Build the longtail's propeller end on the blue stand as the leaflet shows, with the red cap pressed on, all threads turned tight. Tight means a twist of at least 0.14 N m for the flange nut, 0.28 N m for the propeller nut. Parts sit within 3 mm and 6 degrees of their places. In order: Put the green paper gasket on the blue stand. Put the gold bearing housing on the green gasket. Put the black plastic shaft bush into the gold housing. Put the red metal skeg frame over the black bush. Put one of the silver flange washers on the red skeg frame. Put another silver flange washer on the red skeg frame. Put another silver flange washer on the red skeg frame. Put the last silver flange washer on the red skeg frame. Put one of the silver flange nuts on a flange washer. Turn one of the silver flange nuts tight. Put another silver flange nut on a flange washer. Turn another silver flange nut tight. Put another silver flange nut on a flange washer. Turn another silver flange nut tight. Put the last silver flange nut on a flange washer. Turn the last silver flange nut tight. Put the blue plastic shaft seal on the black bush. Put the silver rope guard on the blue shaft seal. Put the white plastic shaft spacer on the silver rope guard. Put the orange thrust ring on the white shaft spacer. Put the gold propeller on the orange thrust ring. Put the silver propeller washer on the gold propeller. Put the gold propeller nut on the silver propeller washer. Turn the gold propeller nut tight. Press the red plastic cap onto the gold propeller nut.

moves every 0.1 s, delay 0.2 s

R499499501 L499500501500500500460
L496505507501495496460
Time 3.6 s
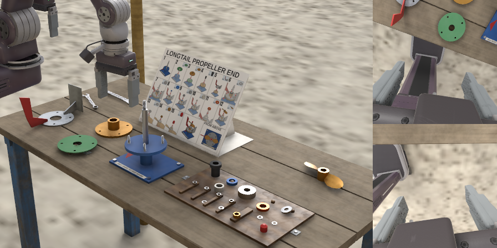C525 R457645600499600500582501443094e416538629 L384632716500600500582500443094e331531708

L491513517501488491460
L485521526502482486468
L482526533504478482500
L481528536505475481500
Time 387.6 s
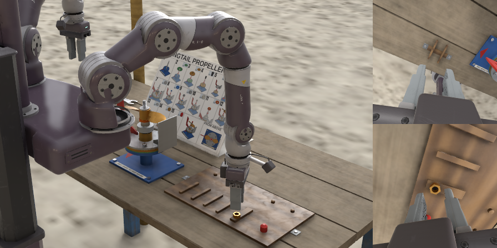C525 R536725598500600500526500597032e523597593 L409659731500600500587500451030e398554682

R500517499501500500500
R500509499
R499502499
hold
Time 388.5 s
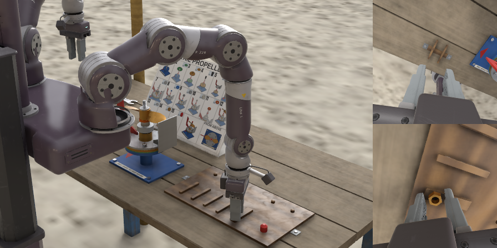C525 R536731598500600500526500597032e525604593 L409659731500600500587500451030e398554682

hold
hold
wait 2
R498486501500499500500
R495472504500497500500
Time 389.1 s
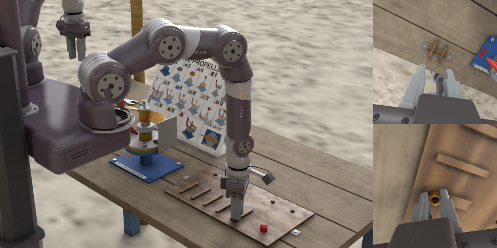C525 R537731598500600500526500597018e525605593 L409659731500600500587500451030e398554682

R485461516500491500500
R474456527500484501500
R469454533500480501500
R467455535500480501500
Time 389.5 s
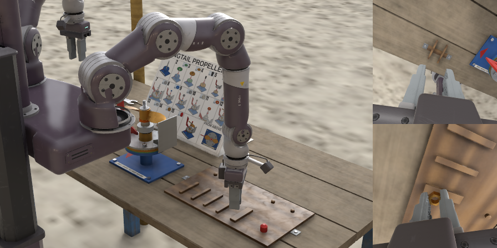C525 R531717604501600500513500599018e519590598 L409659731500600500587500451030e398554682

R466457536500480501500
R464461538500479501500
R462466540500479501500
R460469542500480501500
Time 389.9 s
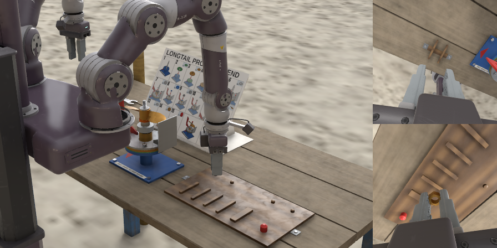C525 R519701617501600500487500599018e503574607 L409659731500600500587500451030e398554682

R459472544500480501500
R458476544500479501500
R458478545501479501500
R458479545501480502500
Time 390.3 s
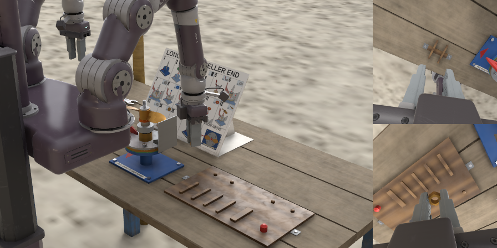C525 R501687638501600499455501589018e486565615 L409659731500600500587500451030e398554682

R457481546501480502500
R457482546501479501500
R457483546500479501500
R457485545500480501500
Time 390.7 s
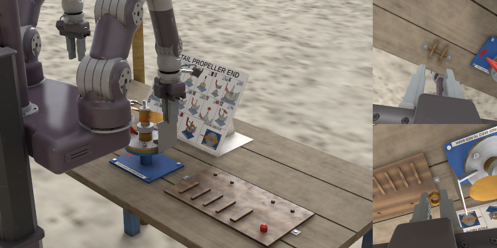C525 R486680655501600500433501575018e472563621 L409659731500600500587500451030e398554682

R462487541501482501500
R469489533501485501500
R481493518501491501500
R493497506
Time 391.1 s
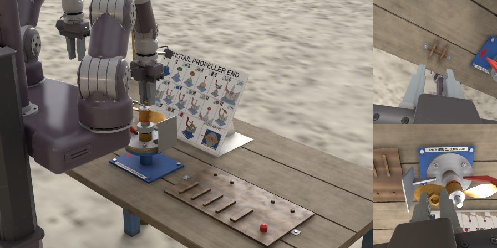C525 R469675673501600499416501554018e462566626 L409659731500600500587500451030e398554682

hold
hold
hold
hold
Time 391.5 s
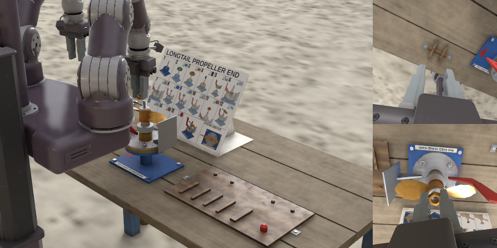C525 R466674677500600500413500549018e461567627 L409659731500600500587500451030e398554682

R505501507
R509504515
R508506511
R503507504
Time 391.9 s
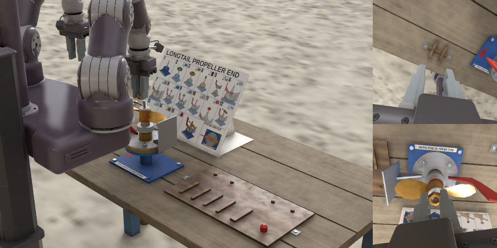C525 R468674679500600500413500549018e462570629 L409659731500600500587500451030e398554682

R500507499
R499507498
R500504498
hold
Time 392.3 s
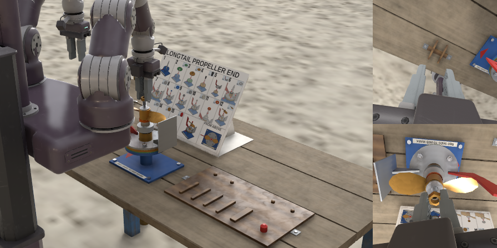C525 R469678681500600500413500549018e463572631 L409659731500600500587500451030e398554682

hold
hold
hold
hold
R500498497
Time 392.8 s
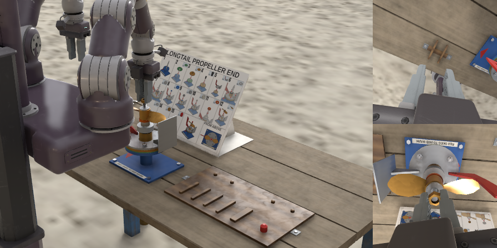C525 R469679681500600500413500549018e463573631 L409659731500600500587500451030e398554682

hold
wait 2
R500503499
R500507499
R500509498
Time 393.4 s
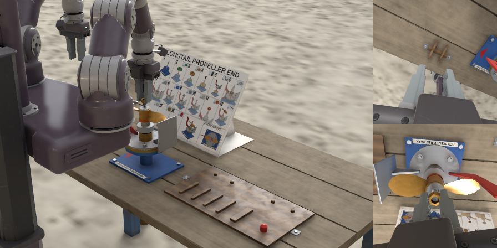C525 R469678681500600500413500549018e463573631 L409659731500600500587500451030e398554682

R500508498
hold
R500501498
hold
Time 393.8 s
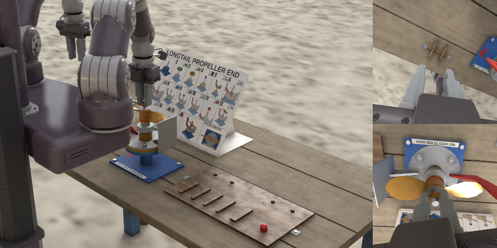C525 R469682681500600500413500549018e463575632 L409659731500600500587500451030e398554682

hold
R499500498500525500500
R499499498499550501500
R499499498499560501500
R499499498500561501500
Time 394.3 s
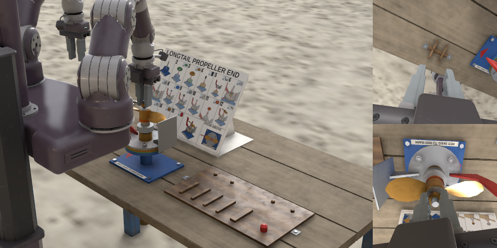C525 R469682681500600500435500576018e463575632 L409659731500600500587500451030e398554682

R499499498500560500500
R499499498499561501500
R499499499499561501500
R499499499499561501500
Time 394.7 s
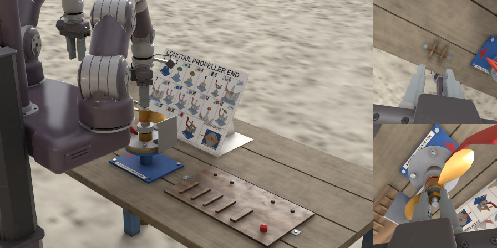C525 R469682681500600500507500600018e463575632 L409659731500600500587500451030e398554682

R499499499499560501500
R500499499499560501500
R500499499500561501500
R500499499500561501500
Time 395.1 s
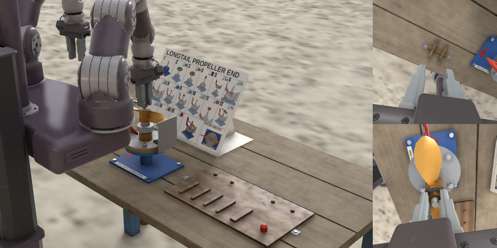C525 R469682681500600499588500547018e463575632 L409659731500600500587500451030e398554682

R500499499500561501500
R500499499500561501500
R500499498500560501500
R500499498500560501500
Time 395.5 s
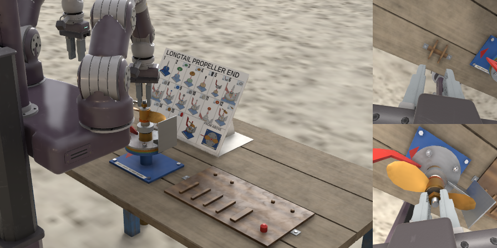C525 R469682681500600500596500471018e463575632 L409659731500600500587500451030e398554682

R500499498500561501500
R500499498500561501500
R500499498500560501500
R500499498500560501500
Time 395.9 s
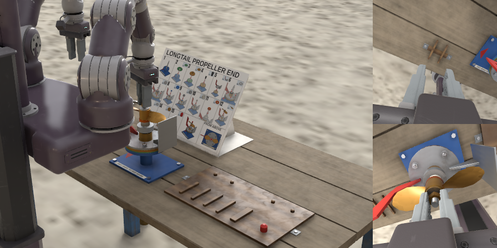C525 R469682681500600500537500407018e463575632 L409659731500600500587500451030e398554682

R500499498500561501500
R500499497500561501500
R500499497499561501500
R500499497499556501500
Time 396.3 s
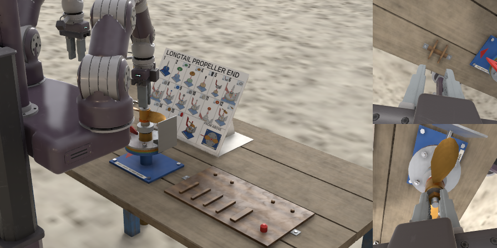C525 R469682681500600500451500413018e463575632 L409659731500600500587500451030e398554682

R500499497499536501500
hold
R500499497500502500500
hold
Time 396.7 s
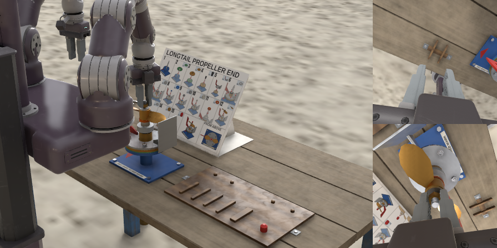C525 R469682681499600500408499460018e463575632 L409659731500600500587500451030e398554682

hold
R500499497500500500512
hold
hold
